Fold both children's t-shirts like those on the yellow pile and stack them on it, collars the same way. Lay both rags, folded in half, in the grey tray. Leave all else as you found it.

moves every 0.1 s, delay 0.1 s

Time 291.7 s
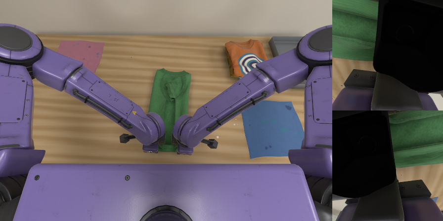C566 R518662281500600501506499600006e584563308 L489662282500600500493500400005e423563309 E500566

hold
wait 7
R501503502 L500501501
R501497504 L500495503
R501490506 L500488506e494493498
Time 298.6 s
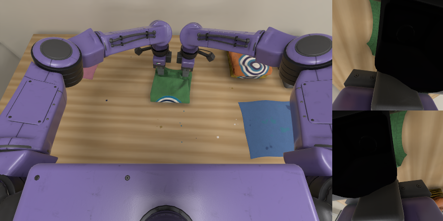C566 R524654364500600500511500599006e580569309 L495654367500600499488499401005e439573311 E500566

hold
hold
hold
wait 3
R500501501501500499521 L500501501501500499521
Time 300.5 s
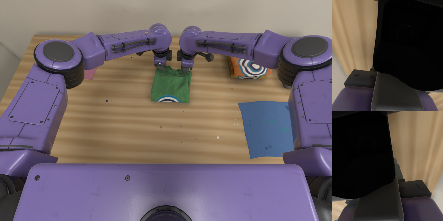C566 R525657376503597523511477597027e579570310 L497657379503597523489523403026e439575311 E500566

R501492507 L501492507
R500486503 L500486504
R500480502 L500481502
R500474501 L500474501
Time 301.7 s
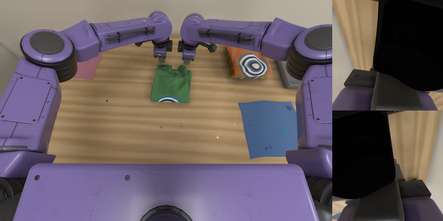C566 R526645379503597526511474596027e580563309 L497646381503597525489526404026e438568311 E500566

R495500484500499501500e509498498 L480489495496499500500e482496498
R492500478500499501495e510497497 L471485492494498501500
R490499477500498501500 L468484489492498501500
R489500477500498501495 L467485487492497501500
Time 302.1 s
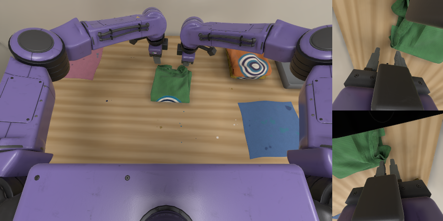C566 R524646373502597526510474596016e583563308 L490642379502598520490520403044e432566311 E500566

R489501478500498501500 L467486485492497501500
R488505477500497501497 L468488484492497501500
R486510477500497500500 L468490482491497501500
R486516479500496499500 L468491481490498501500
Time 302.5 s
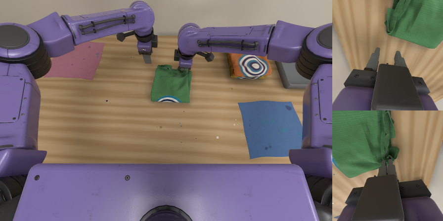C566 R520647366500596526508474596007e584561308 L479638375501599512493512401044e423562309 E500566

R487520483500496499500 L468493479488498501500e477498493
R491521489 L468494478487498501500e478497492
R494520495 L468494475487498500500e477497492
R497516499500499500503 L468495473487498500500e477495491
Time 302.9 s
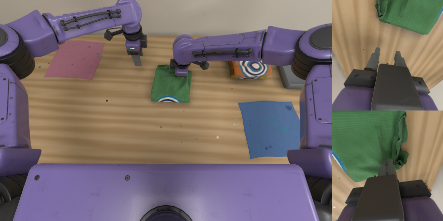C566 R517653361500596527504474596007e582563309 L469635368500600499496499400044e416560306 E500566

R498513501500500500503 L468495470486499500500e477495490
R499508503 L468495467486499501500e476498489
R500504507501500500500 L468495465486499501500e476497488
R500501512502500500500 L469496462486498501500
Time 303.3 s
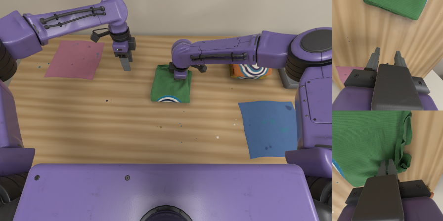C566 R516656362500596527504473596009e580565309 L459634358500599485497485401044e408559303 E500566

R500500515502500500497 L469497461486498501500
R500499519502500500500 L469498459486498500500
R500499520502500500500 L471499460487499500500
R500499523503500500500e493508502 L479500469490499500500
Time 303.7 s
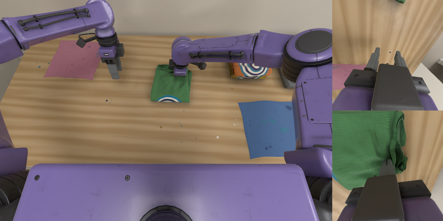C566 R516656368500596528504472596002e578566310 L449633345500596470499470404044e399557298 E500566

R500500525503500500500e492510502 L488500482e490500493
R501501527504500500500e491511502 Le496503498
R501502527
R501501525504500500500
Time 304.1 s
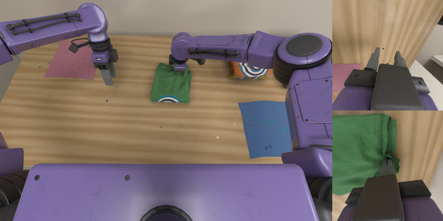C566 R516657376500595532504468595002e575570310 L446633340500594466499466406044e396558296 E500566

R500500519503499500500
R499491511500496499500
R500480505497493498500
R500470502494491497500
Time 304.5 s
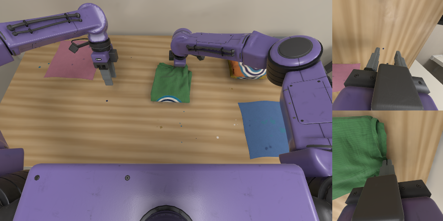C566 R516655381500595532500468595002e573570311 L446633340500594465500465406044e397558296 E500566

R500465500493490497500e501489500
R500468497492487497500
R501474494491484497500
R502480489491481497500
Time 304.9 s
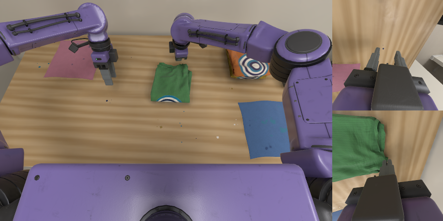C566 R516644380500597524487476596002e574567310 L446633340500594465500465406044e397558296 E500566

R503483484491479497500
R504486477491479497500
R504488472491479496500
R505491467490479496500e514495497
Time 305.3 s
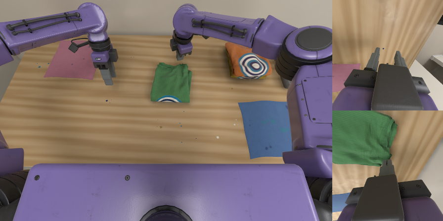C566 R517639374499599515464486592002e577564310 L446633340500594465500465406044e396558296 E500566

R505494465491480496500e516497496
R504497474493486498500
R502499484496492499500
hold
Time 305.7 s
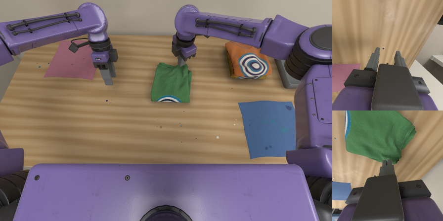C566 R518638365500600507448494585002e581563309 L446633341500594465500465406044e396558296 E500566

R500500498
hold
hold
R493501494499496500540
R487503489498493500540
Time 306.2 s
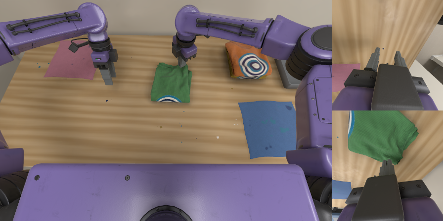C566 R518638364500600506446495584014e581563309 L446633340500594465500465406044e396558296 E500566

R482506484498489499540
R481508484498488499540
R483511485498488499540
R485513487498488500516
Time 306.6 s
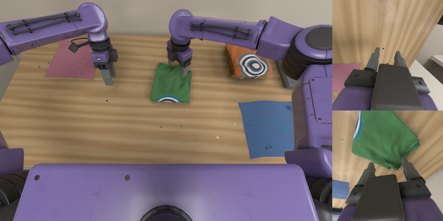C566 R512640360500600503436498577087e578564310 L446633341500594466500466406044e397558296 E500566

R488515489497488500500
R490517491497488500500
R491521493498490500500e493515502
R493526494499493500500e494518501 Le500500500
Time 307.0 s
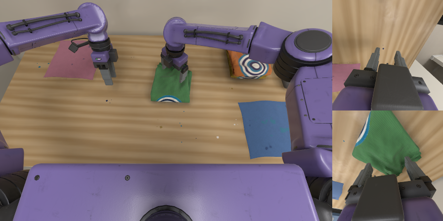C566 R509644357500600501428500569094e576566310 L446633340500594466500466406044e396558296 E500566

R495529496500495500500e494520501
R497529498
R498526499
R499521499500499500500
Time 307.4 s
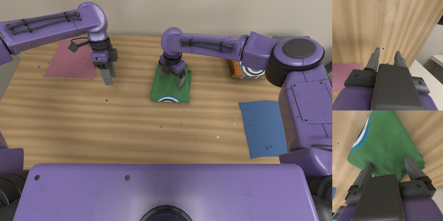C566 R507654355500600500424500565094e573573310 L446632340500594466500466406044e396558296 E500566

R500517500
R500513500
R500510500
R500507500
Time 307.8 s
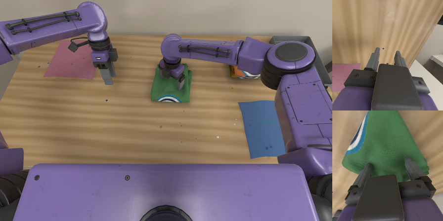C566 R507659355500600500424500564094e572575310 L446632341500594466500466406044e396558296 E500566

hold
R500503500
hold
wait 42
R500502495500507500500
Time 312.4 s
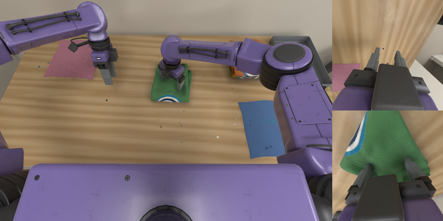C566 R507660356500600500424500564094e572576311 L446632341500594466500466406044e396558296 E500566

R499502490500515500500
R499502486500521500500e506496499
R498501484500523500500
R498501484500524500500
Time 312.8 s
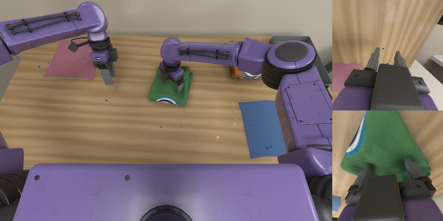C566 R507660352500600500436500577094e573575310 L446633341500594465500465406044e397558296 E500566

R498502484500524500500
R498502484500524500500
R499502484500525500500e503494500
R499501484500525501500e504494500
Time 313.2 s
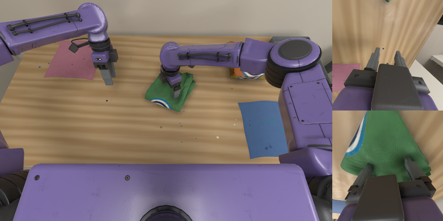C566 R506660348501600501456500590094e573573310 L446633341500594465500465406044e397558296 E500566

R499502484500525501500e503494500
R498502484500524500500e501493500
R498502484500524500500e501493500
R498502484500524500500e501494501
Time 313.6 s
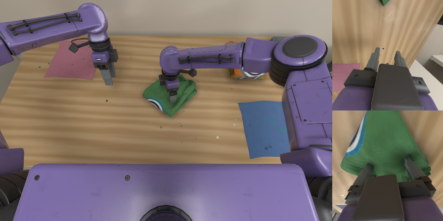C566 R505661343500600501484499599094e574570310 L446633341500594466500466406044e396558296 E500566

R498502484500524500500
R498502484500524500500
R499502485500523500500
R499502488500517500500
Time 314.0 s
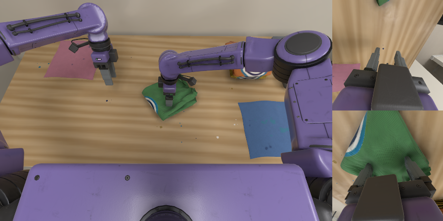C566 R505660338500600501510499599094e574567310 L446633341500594465500465406044e396558296 E500566

hold
hold
R500502499500502500500
hold
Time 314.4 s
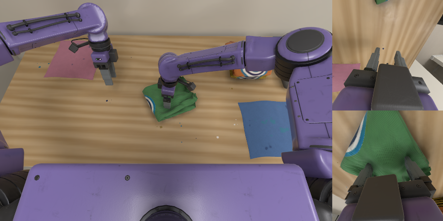C566 R505660336500600501518499598094e574566310 L446633341500594466500466406044e396558296 E500566

hold
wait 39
R500502494500508500500
R499502490500515500500e500498500
R498502486500521500500
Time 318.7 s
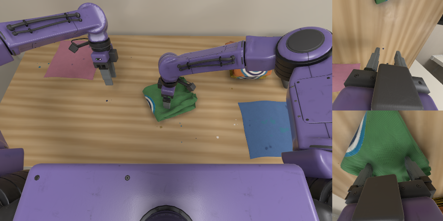C566 R505660335500600501525499597094e574565310 L446633341500594466500466406044e396558296 E500566

R498502485500523500500
R498502484500524500500
R499502484500524500500
R498502483500525500500e496493500
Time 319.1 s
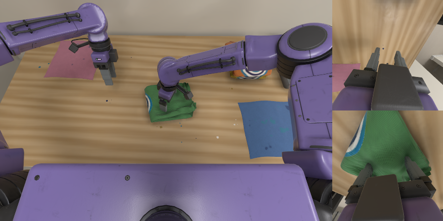C566 R504661331500600501548499588094e573563310 L446633341500594466500466406044e396558296 E500566

R499502484500525500500
R498502483500525500500
R498502484500524500500
R498502483499524500500
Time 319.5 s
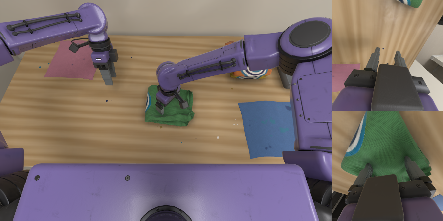C566 R503661326500600501570499571094e572560310 L446633341500594465500465406044e396558296 E500566

R499502484499524500500e494494500
R499502484499524500500e494495500
R499502484500524500500e495492499
R499502484500524500500e493492499
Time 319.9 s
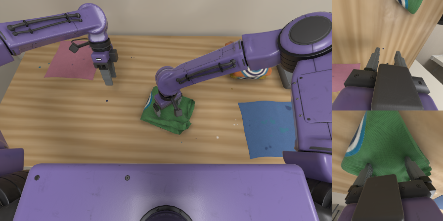C566 R503661321500600501586500551094e571557310 L446633341500594466500466406044e396558296 E500566

R498502483500525500500e492492499
R498501483500524499500e491491499
R498502484499525500500
R499502484499524500500
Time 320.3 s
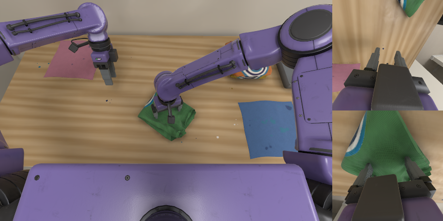C566 R502660316500600501596500527094e568554310 L446633341500594465500465406044e396558296 E500566

R499502484499524500500
R498502483500524500500e490492499
R498502483500525500500
R498502483500525500500
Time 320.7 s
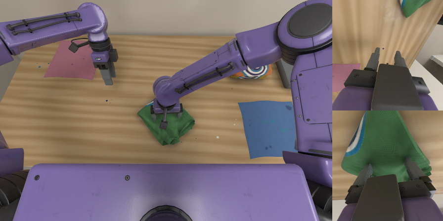C566 R502661311500600501600500500094e565551309 L446633341500594465500465406044e396558296 E500566

R499502484499524500500
R499502484499524500500
R499502483499524500500e490494498
R499502483499524500500
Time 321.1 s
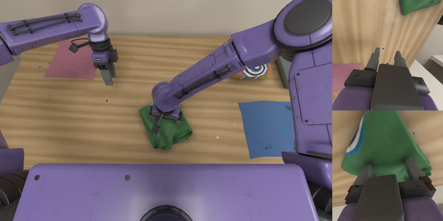C566 R501661307500600501597501474094e562548308 L446633341500594465500465406044e397558296 E500566

R499502483500524500500
R499502483500524500500
R499502484500523500500
R499502488499517500500
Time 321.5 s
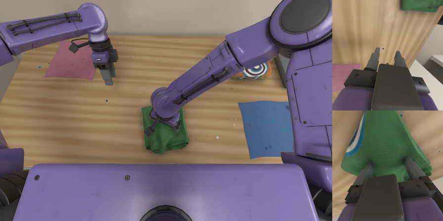C566 R500661302500600501587501450094e558544307 L446633341500594465500465406044e397558296 E500566

hold
hold
hold
hold
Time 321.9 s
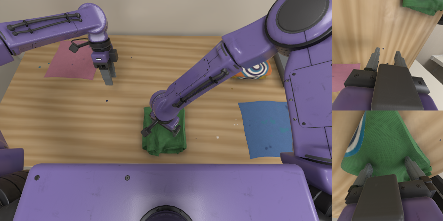C566 R500661300500600501582501443094e556543306 L446633340500594465499466406044e396558296 E500566

R501502499500501499500
hold
hold
R501493499499500500490e506499500
R501485499499499500490e510494498
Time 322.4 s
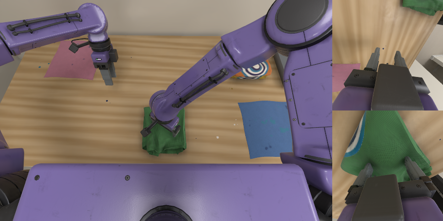C566 R500661300500600501582500443093e556543306 L446633341500594466500466406044e397558296 E500566

R501478500500498500490e512488496
R501476501500498500490e512487495
R501477501500498500470e512487495
R502478501500497500500e513489496
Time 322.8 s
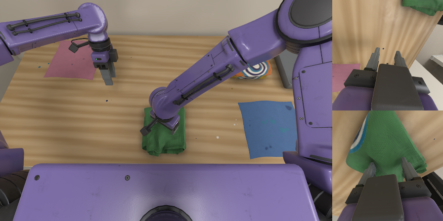C566 R501655300500600501583500444074e559540305 L446633340500594465500465406044e396558296 E500566

R503480502498492501500
R505482503497486501500
R507483505495482502500
R510483506495480502500
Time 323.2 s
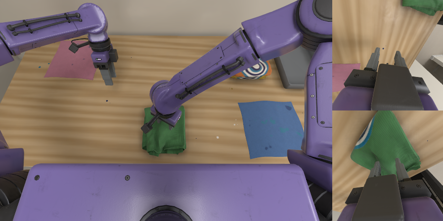C566 R502648301499600499588500453044e567538304 L446633341500594466500466406044e397558296 E500566

R513483508495479502500
R515484509495478502500e533509498
R517485510495478502500e533511498
R517486511495479502500e531511497
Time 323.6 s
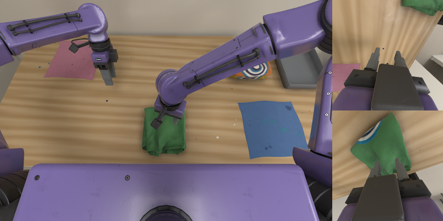C566 R505643303498600494596500471044e574539304 L446633340500594465500465406044e397558296 E500566

R518487513495479502500e528511497
R518488513495479502500e524511497
R517489514495479502500e521511497
R515491513495479502500e517511498 L501500500
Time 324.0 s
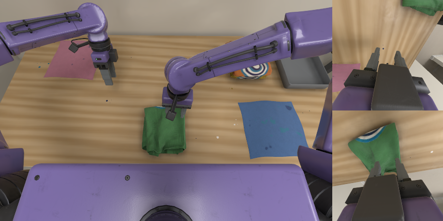C566 R511638307498599487600502498044e586544303 L446633340500594466500466406044e396558296 E500566

R513494513495479501500e512513500 L506501499498500500500
R511495513495479502500e508513501 L512501498496500500500
R509498513494479504500 L517503497493500500500
R507499514493479506500 L520503496492500500500
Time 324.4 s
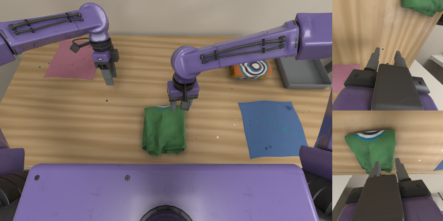C566 R515636312500598481598505521044e590548303 L448633340500593463499463407044e399558298 E500566

R506501514492479507500 L521504496492500500500
R506501515491479508500 L520504495493500500500
R505501516491479508500 L520505495493500500500
R504501517491479509500e502522504 L520505494493500500500
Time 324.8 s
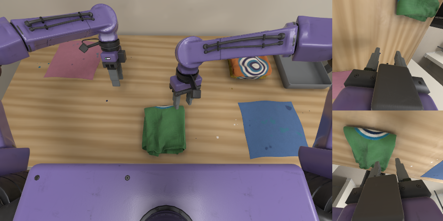C566 R517636316497596472589515542044e592553304 L454634339500589455500455411044e405559302 E500566

R504502517491479509500 L520506494492500500500
R504502517491479509500 L520507493492500500500
R504503516492480508500 L520507493492500500500
R503503515492480508500 L520507493493500500500
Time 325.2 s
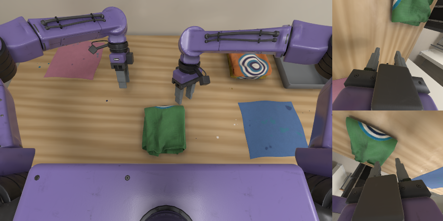C566 R518636321496593462577527558044e591558305 L460636337500586449499449414044e410561304 E500566

R502503513492480508500 L519507492493500500500
R502503511491479509500 L520508492493500500500
R502503509491479509500e486516506 L520508492493500500500
R501504506491479509500e485517506 L520508492494500500500
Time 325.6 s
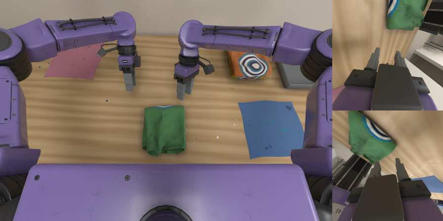C566 R519637326497587452557541571044e586564307 L467639335500581441500441419044e418564308 E500566

R500505504492481509500e489518504 L520509491495500500500
R498507501492483510500 L520510490495500500500
R497511500492484511500 L519511489495500500500
R495514499491485512500 L520512488495500500500
